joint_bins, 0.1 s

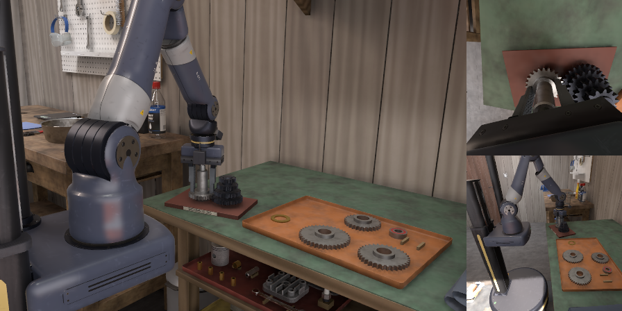R joints -19 35 105 0 40 -17, 416 114 45, -1 0 -100, 59 -81 0, 43. Torso joints 525. Base. Camera -332 -749 422, 69 68 -24, 71 -71 2

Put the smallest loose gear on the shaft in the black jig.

128 128 128 128 128 128 135 128 128 128 128
